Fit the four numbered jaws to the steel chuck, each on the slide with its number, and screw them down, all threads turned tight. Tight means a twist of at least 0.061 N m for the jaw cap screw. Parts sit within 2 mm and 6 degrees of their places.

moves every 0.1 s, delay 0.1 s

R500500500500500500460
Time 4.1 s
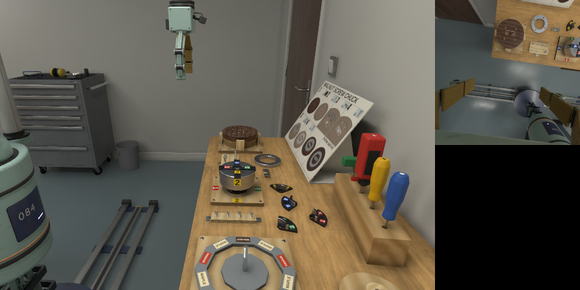C522 R467538521500600500496500400176e388389461

R503501494500502500460
R509503485500506500460
R516505472500510500460
R522507461500513500460
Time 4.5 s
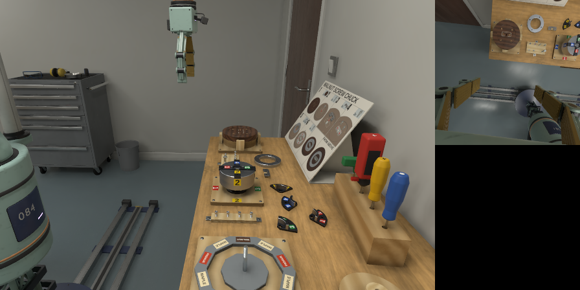C522 R470539516500600500490500401146e389389460

R526507455500516500460
R528508454500517500460
R528509453499517499460
R527509452498516499460
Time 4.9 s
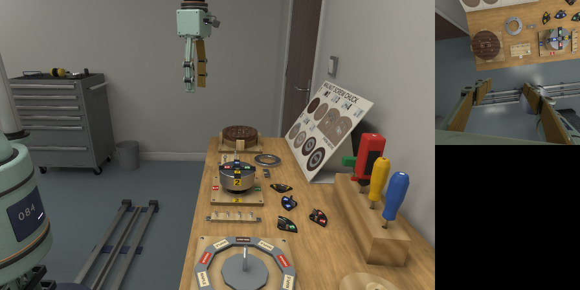C522 R481542497499600501466501406088e395390452

R527508453498516499460
R528509453498517499469
R528509453498517499500
R527508453498517499500
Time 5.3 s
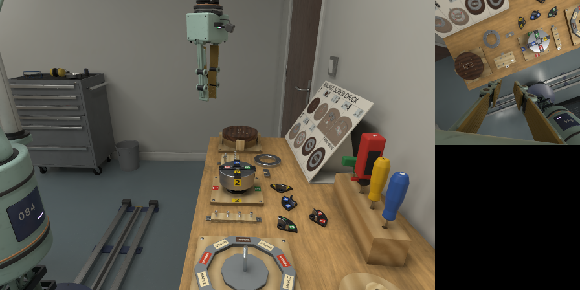C522 R493546476499600501444500417036e402392445

R528508453498517499500
R528509453498517499500
R528509453498516499500
R527509453498516498500
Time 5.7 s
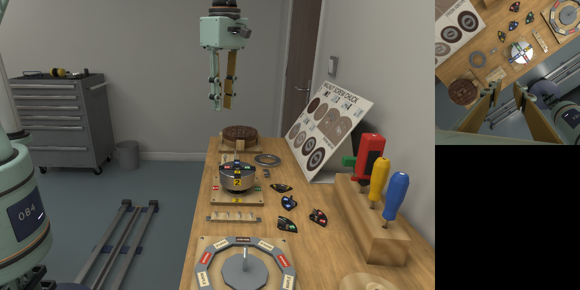C522 R506550453498600501423500436036e413396434

R527509453498517498500
R528508453498517499500
R529509453499517499500
R528509453499517499500
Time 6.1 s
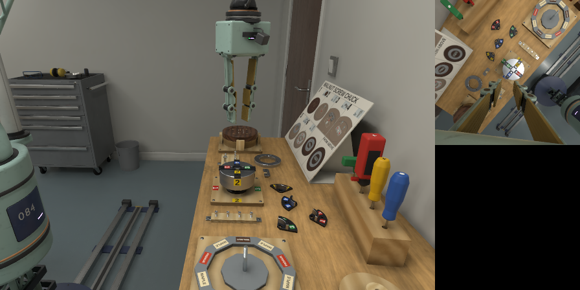C522 R516553436499600501411499455036e420400427

R527509453498517499500
R528509454498516498500
R528509454498516498500
R528508453498517499500
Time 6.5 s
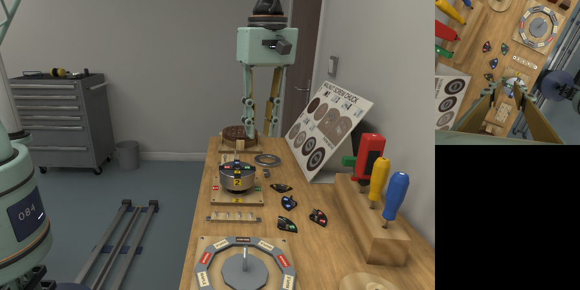C522 R530557413499600502402499482036e432408415

R528509453498517499500
R527510454498516499500
R523507461498514498500
R518506471498510498500
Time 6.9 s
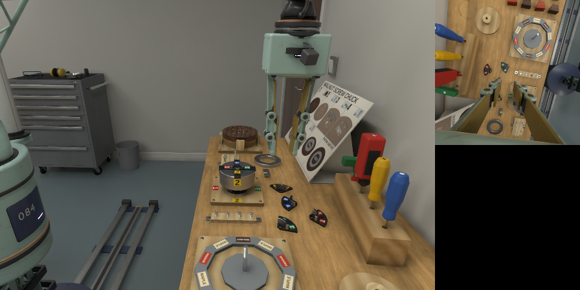C522 R539560395498600501400498504036e439414407

R510503484498506498500
R504501494
R501500500499500499500
hold
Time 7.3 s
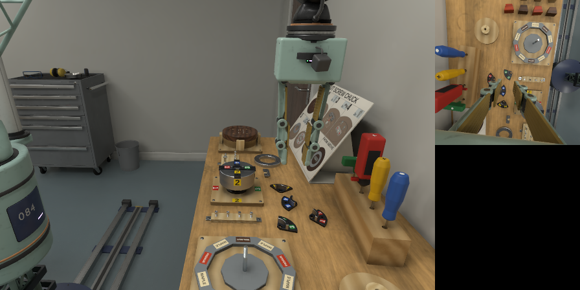C522 R543562389500600501401500512036e442418403

hold
hold
hold
hold
hold
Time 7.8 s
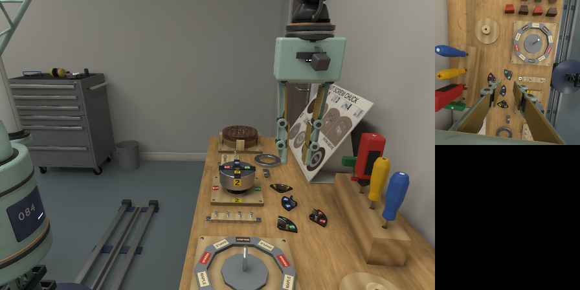C522 R543562389500600500401500511036e442418403

R506509502
R513521504
R521535506
R525542508
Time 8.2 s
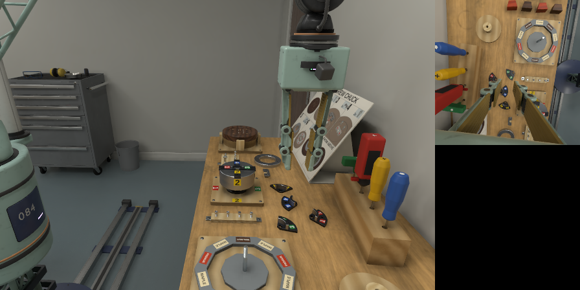C522 R548570391499600500401499511036e449424403

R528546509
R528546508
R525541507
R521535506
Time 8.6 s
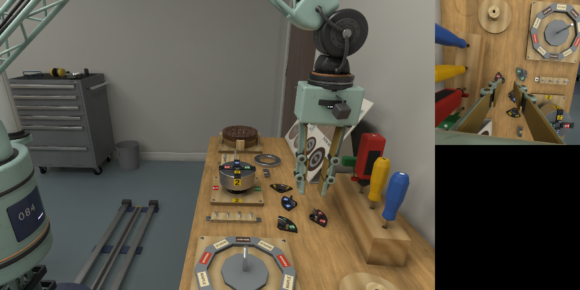C522 R560589394498600500401498511036e462440404

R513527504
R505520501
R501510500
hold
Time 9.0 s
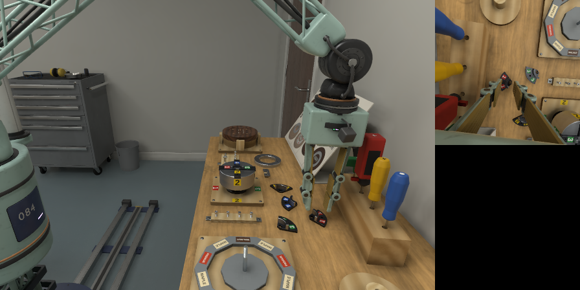C522 R563598395499600500401499511036e467447405

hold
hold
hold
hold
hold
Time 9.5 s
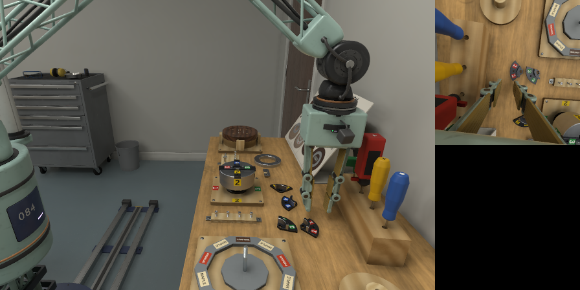C522 R563598395500600500401500511036e467446405

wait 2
R496499495500499500500
R491498489
R485497483500498500500
R482499480500498500500
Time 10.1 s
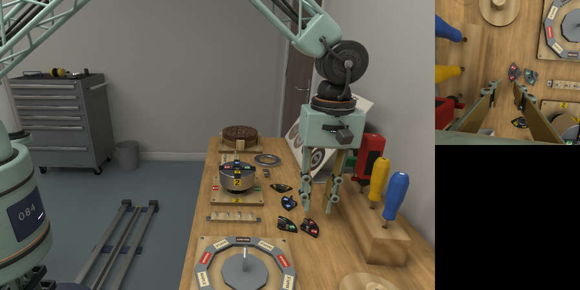C522 R561597393500600500401500510036e465444404

R484501482
R489502487500499501500
R495501495
R498501499
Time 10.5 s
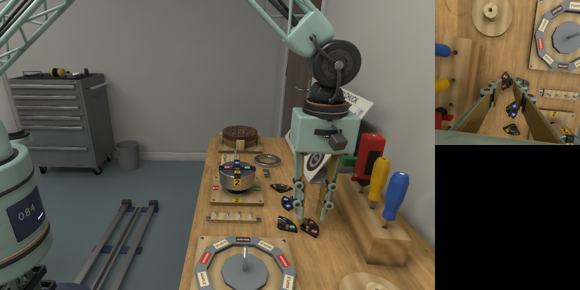C522 R554598385500600500400500508036e462441399

hold
hold
hold
hold
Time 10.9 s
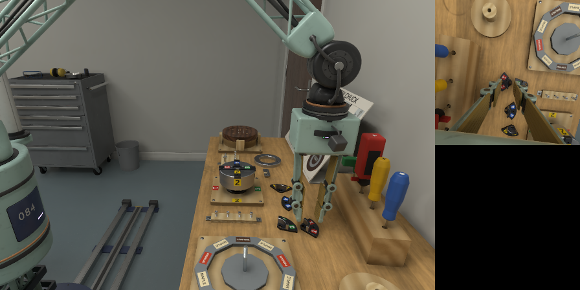C522 R554598385500600500400500508036e462441399

hold
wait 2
R500506500500500499488
R501513500
R500515499
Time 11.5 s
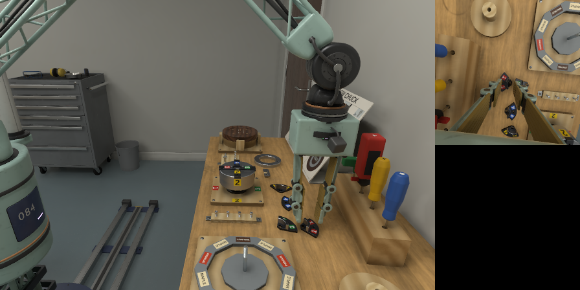C522 R554600385500600500400500508029e463442399

R500512499
R500506500
hold
hold
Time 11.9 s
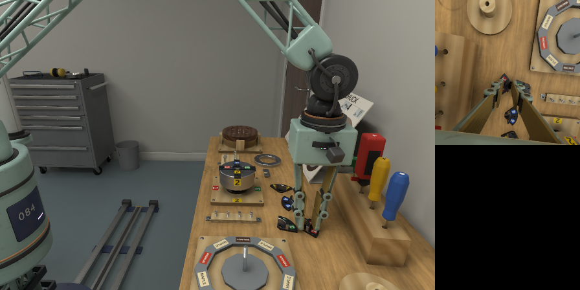C522 R555604385500600500400500508024e464444399

R500500500500500500476
hold
hold
hold
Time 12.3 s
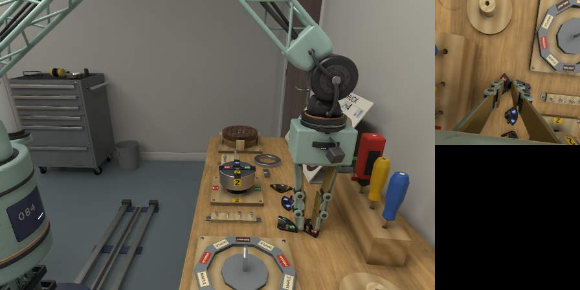C522 R554604385500600500400500508012e464444399

hold
hold
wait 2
R499489500500499500500
R498479502500496500500
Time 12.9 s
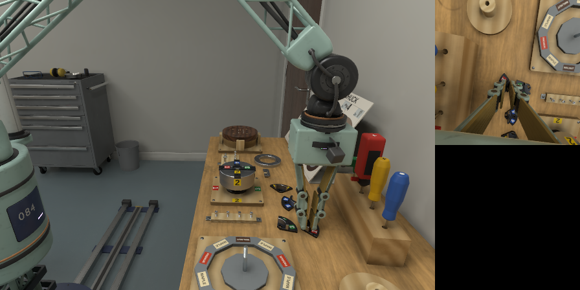C522 R555604385500600500400500508011e464444399

R492475507500484500500
R487479512499471500500
R482481516499464501500
R482482517500462501500
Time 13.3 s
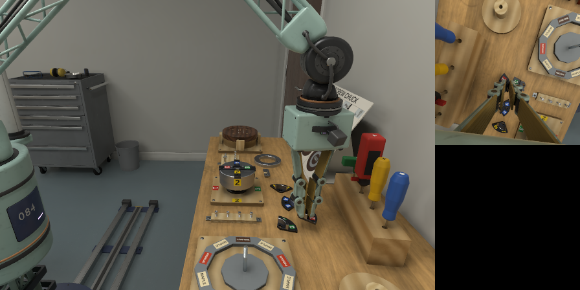C522 R551595388501600500401501484011e459436401

R482484516500462502500
R481484516500462502500
R481483517500462502500
R482483517500462501500
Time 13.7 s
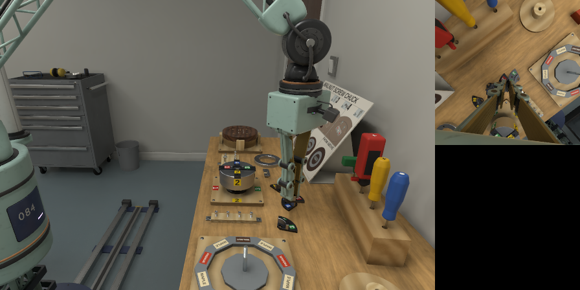C522 R543588395501600499426500432011e452427406

R482483516500461501500
R481484516501461502500
R481485517501461502500
R481488518500462502500
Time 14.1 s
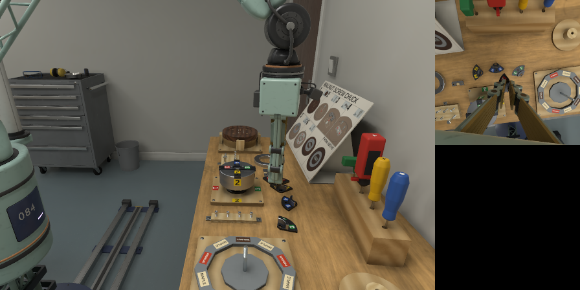C522 R534580403501600499484500401011e443417411

R480491518500462501500
R479495519500462501500
R479496519500461501500
R478497520500461501500
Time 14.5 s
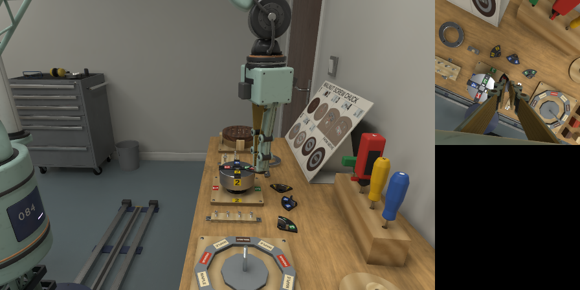C522 R525576412501600499541499409011e436412416

R478499519500462502500
R478499520501462502500
R478499520501461502500
R478499519501462501500
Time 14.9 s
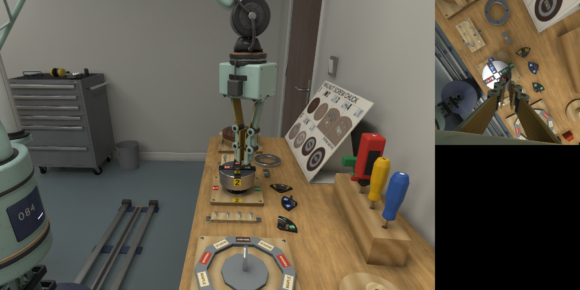C522 R516576420501600499585499447011e431407420

R480500518500465501500
R483504515500470501500
R490510510501482501500
R496514504501493501500
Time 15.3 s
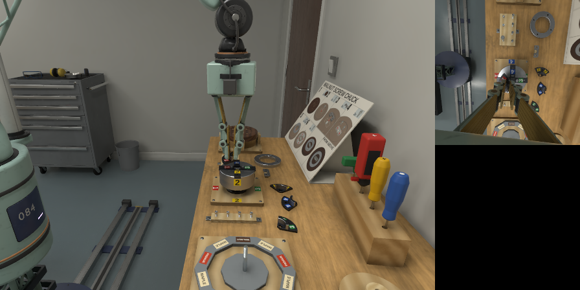C522 R508577427501600499599499490011e428405424

R500510500
hold
hold
hold
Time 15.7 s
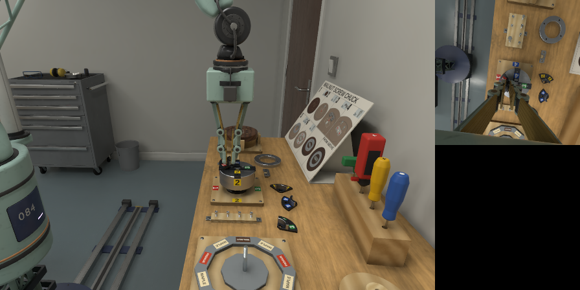C522 R507580428500600500600500496011e430407424

hold
R500500500
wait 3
R500501500
R500503500
R500505500
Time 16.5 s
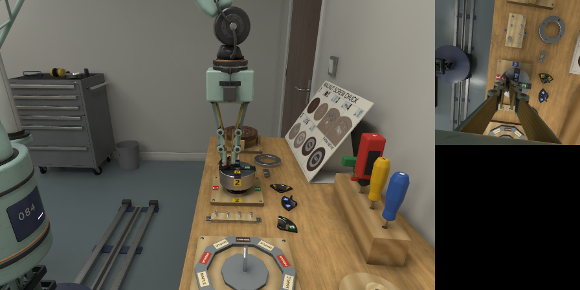C522 R507581428500600500600500496011e431407424

R500505500
R500504500
R500502500
R500501500
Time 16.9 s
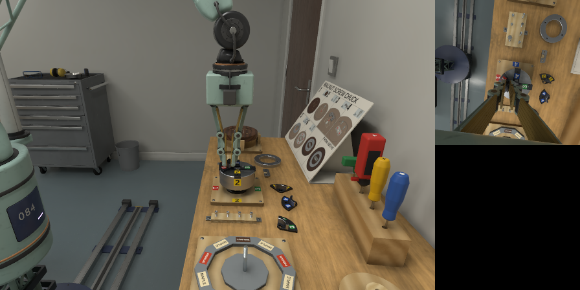C522 R507583428500600500600500496011e432408424

hold
hold
R500500500500500500512
R500499500
hold
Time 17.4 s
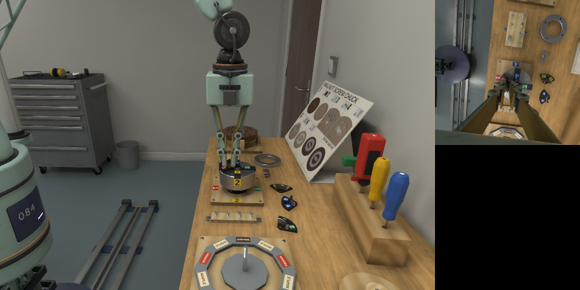C522 R507583428500600500600500496011e432408424

hold
hold
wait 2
R500491500
R501483500500499500513
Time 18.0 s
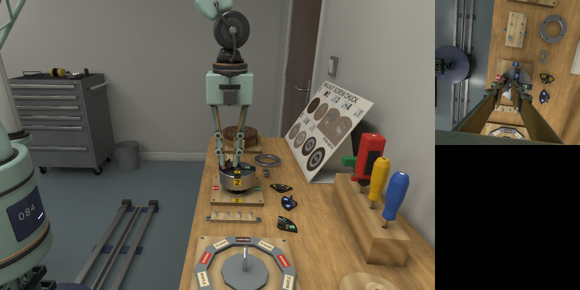C522 R507583428500600500600500496023e431408424

R510481501500492500500
R522487501500483500500
R535494502500474501500
R542499502500468500500
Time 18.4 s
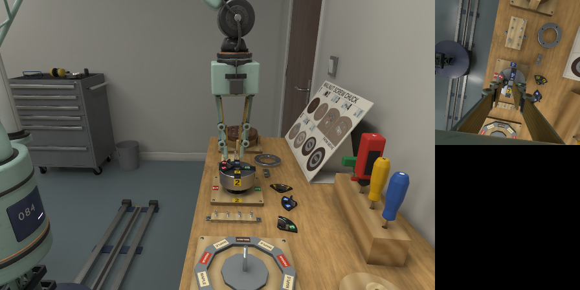C522 R512576428500600500600500508036e430406424

R545505502500466500500
R543507502500466499500
R540513502500465498500
R536521502500465498500
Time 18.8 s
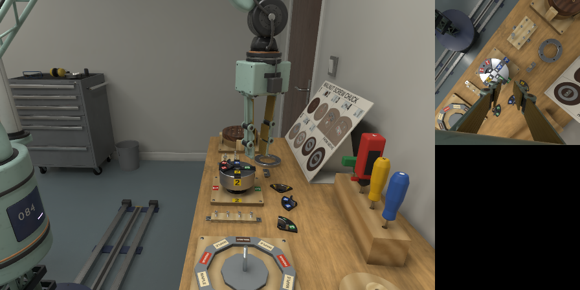C522 R532577429499600500580501560036e444418424

R531529501500466498500
R526534501500467498500
R520532501500472498500
R515527501500479498500
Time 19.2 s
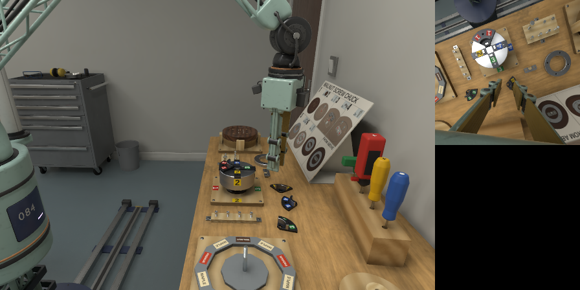C522 R544587429498600500546501589036e453428425

R509521500501488498500
R503517500
R500509500
hold
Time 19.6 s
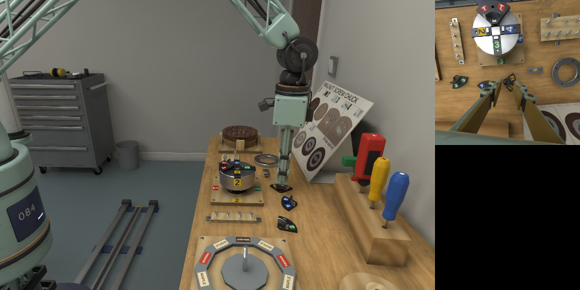C522 R548597429499600500526500596036e459435425

hold
hold
hold
hold
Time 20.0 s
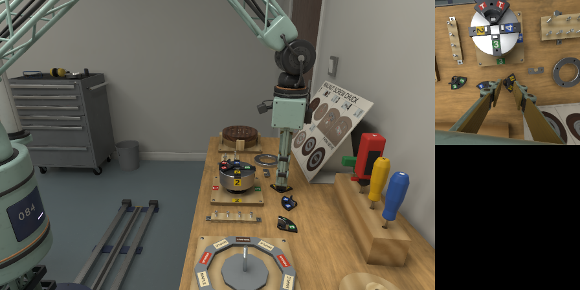C522 R548598430500600500527500596036e459435425

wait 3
R500507500499500500488
R500513500
R500515500
R500511500
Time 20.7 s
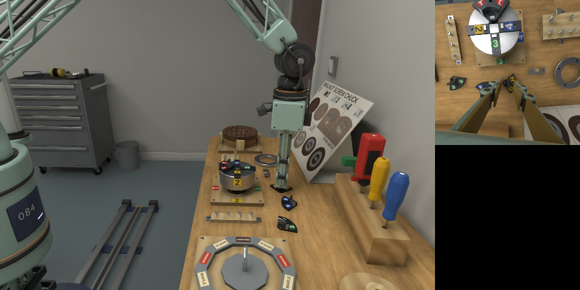C522 R548602430500600499527501596025e461438425

R500506500
hold
hold
R500500500500500500476
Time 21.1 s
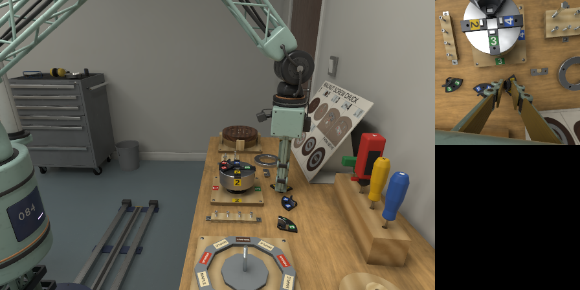C522 R548604430500600499527501596024e462439425

hold
hold
hold
hold
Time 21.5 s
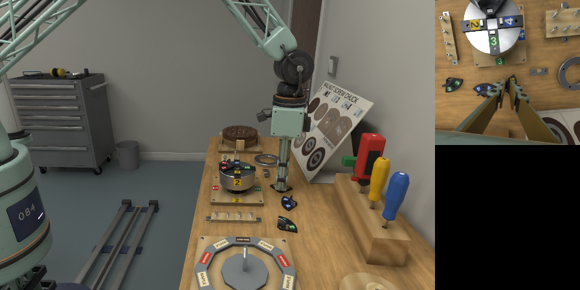C522 R548604430500600499527501596011e462439425

hold
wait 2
R500490500
R499480500500503500500
R495475499500515500500
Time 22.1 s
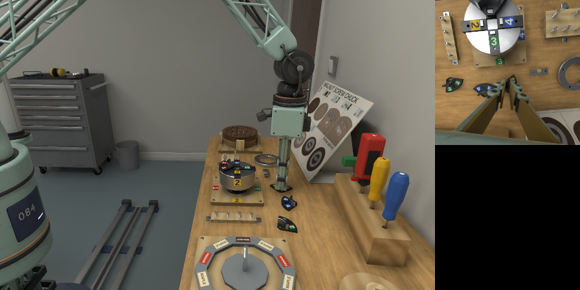C522 R548603430500600499527501596011e461438425

R492477498500527500500
R489480497501534500500
R487481497501536500500
R487483497500537501500
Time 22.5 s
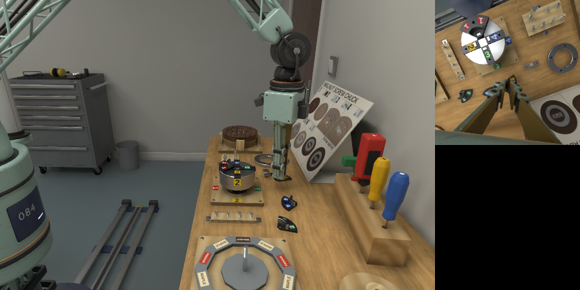C522 R545593429501600500559500581011e455430425

R488483497500537501500
R488482497500537501500
R488482497500537501500
R488483497500537501500
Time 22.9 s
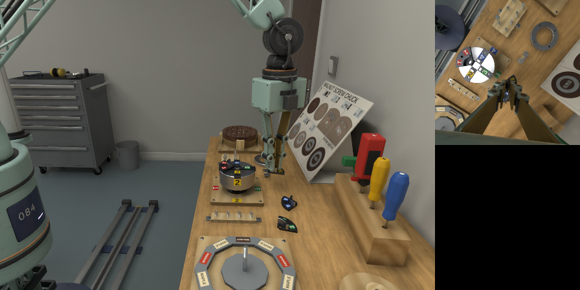C522 R539585427501600500593499537011e449423424

R488483497500537501500
R487483497500537501500
R487484497500537501500
R486487496500537501500
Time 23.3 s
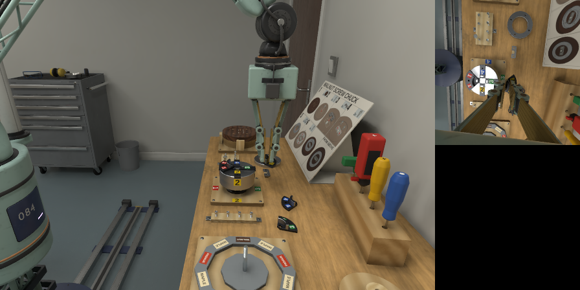C522 R534578426501600499598499481011e443417423

R485490496501537501500
R483494496501537500500
R481496495500536500500
R480498495500536501500
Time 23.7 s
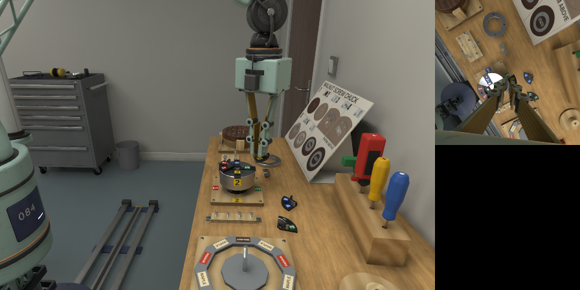C522 R526573424501600500568499427011e435411421

R479499495500537501500
R479500495500537501500
R480502495500535501500
R485506496500527501500
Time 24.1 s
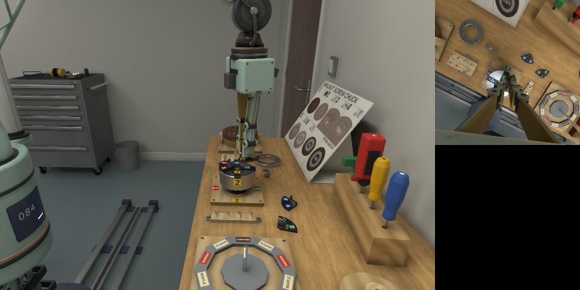C522 R517573422501600500519500402011e430407420

R491513497500518501500
R495517499500509501500
R499516500
R500509500
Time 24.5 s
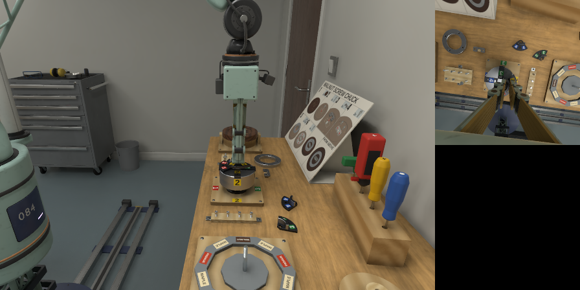C522 R513578421500600500496500400011e432408420

hold
R499499500
hold
hold
